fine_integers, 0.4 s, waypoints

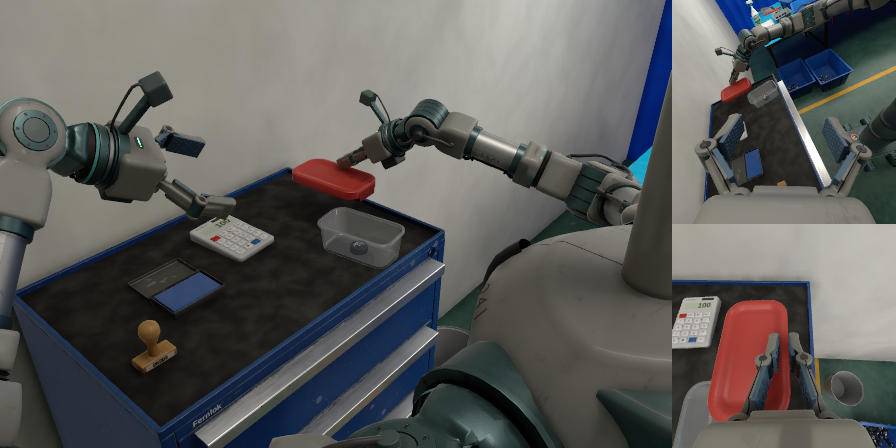R 713 -367 1083, 81 14 -57, 17 -99 0, 11. L 462 89 1293, -7 -89 -46, -91 24 -33, 96. Base. Camera -125 428 1621, 64 -58 -51, -68 -74 -1
71328,-36713,108289,-27089,-2270,-14182,1069,46224,8949,129336,11879,-19215,11097,9599,0,0,0

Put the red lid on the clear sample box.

66642,-37315,108287,-26797,-2918,-14004,0,46250,8872,129325,11885,-19222,11104,9600,-9,6,-1
